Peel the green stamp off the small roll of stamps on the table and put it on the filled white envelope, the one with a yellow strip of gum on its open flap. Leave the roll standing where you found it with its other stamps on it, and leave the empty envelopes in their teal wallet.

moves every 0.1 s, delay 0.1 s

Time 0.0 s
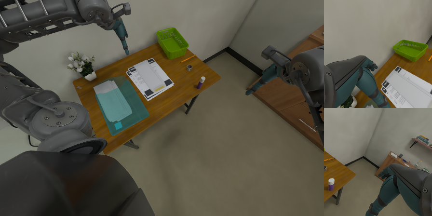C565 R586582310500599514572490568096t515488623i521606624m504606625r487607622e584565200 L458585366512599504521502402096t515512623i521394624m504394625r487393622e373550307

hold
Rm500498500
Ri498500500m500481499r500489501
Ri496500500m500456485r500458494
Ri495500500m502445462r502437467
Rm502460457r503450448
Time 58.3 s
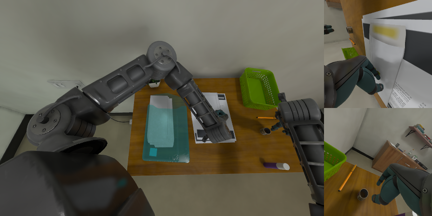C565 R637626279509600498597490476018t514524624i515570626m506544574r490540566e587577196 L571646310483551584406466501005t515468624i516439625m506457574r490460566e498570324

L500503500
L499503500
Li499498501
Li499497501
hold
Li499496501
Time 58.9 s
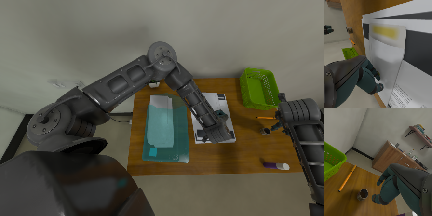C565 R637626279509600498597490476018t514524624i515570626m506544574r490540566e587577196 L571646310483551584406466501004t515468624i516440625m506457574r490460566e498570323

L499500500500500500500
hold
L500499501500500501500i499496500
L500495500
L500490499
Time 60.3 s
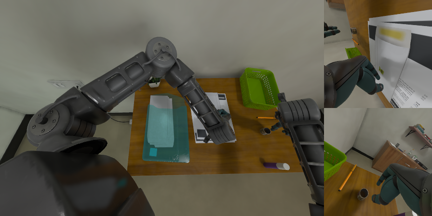C565 R637626279509600498597490476018t514524624i515570626m506544574r490540566e587577196 L571641309482551584406466501005t515468624i515438626m506457574r490460566e498567323

L508503496
L509505495
L508508495
L505509497
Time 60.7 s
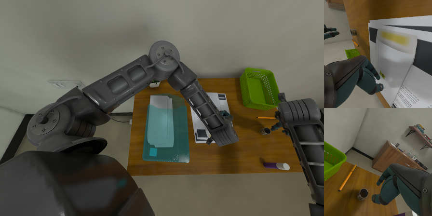C565 R637626278509600498597490476018t514524624i515570626m506544574r490540566e587577196 L575643307482551584406466501005t515468624i515438626m506457574r490460566e501568320

L503509499
L501507500
L500504500
hold
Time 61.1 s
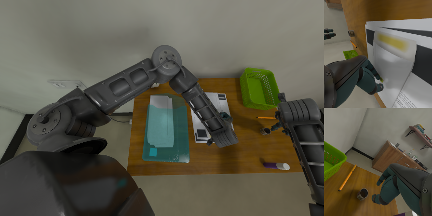C565 R637626279509600498597490476018t514524624i515570626m506544574r490540566e587577196 L576646307482551584406466501005t515468624i515438626m506457574r490460566e502570319

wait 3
L500501500
L500502500
L500503500
hold
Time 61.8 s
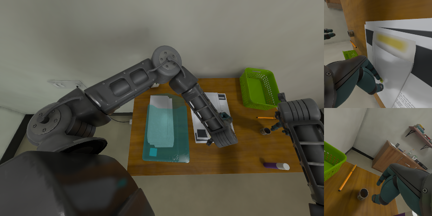C565 R637626279509600498597490476018t514524624i515570626m506544574r490540566e587577196 L576646307483551584406466501005t515468624i516440625m506457574r490460566e502570319

hold
hold
Rt501492500i500509500 L499500500t500509500i500489500
Rt501481500i500519500 L499497499t500521500i500474499
L499491499t500520500i500470499
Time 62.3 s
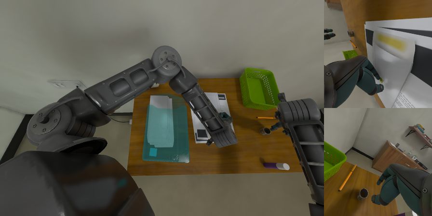C565 R637626279509600498597490476030t515516625i515579626m506544574r490540566e587577196 L576645307483551584406466501018t515477624i515431625m506457574r490460566e501570319

Rt500489500 L499486498i501474498
L499480496i501485498
L497476492i500502501
L496475488i499509502
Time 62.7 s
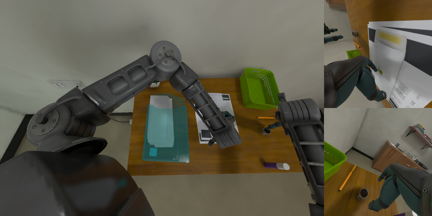C565 R637626279509600498597490476046t515505625i515589626m506544574r490540566e587577196 L575638305483551584406466501043t515490624i516406623m506457574r490460566e501565320

Ri500499500 L495477486i499510502
L494480485i500506501
L494485485i500503500
L496490488
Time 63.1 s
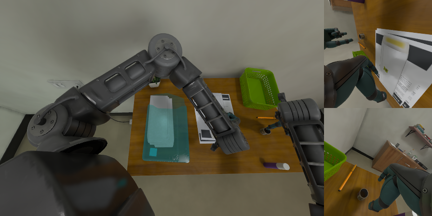C565 R637626279509600498597490476046t515505625i515588626m506544574r490540566e587577196 L572628298483551584406466501038t515490624i515417625m506457574r490460566e501561319

L497494491
L498497496
hold
hold
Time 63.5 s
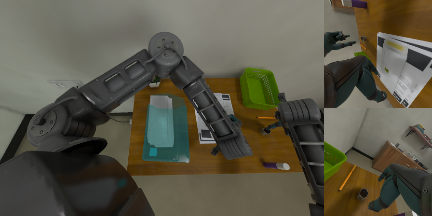C565 R637626279509600498597490476046t515505625i515588626m506544574r490540566e587577196 L571627296482551584406466501038t515489624i515417625m506457574r490460566e502560318

hold
hold
hold
hold
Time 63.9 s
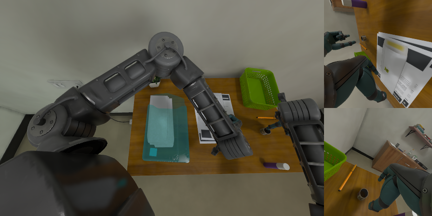C565 R637626279509600498597490476046t515505625i515588626m506544574r490540566e587577196 L572627296482551584406466501038t515489624i515417625m506457574r490460566e502560318

hold
hold
hold
hold
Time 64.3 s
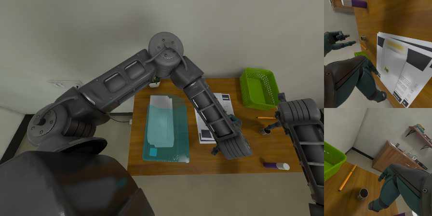C565 R637626279509600498597490476046t515505625i515588626m506544574r490540566e587577196 L572627296482551584406466501038t515489624i515417625m506457574r490460566e502560318

done
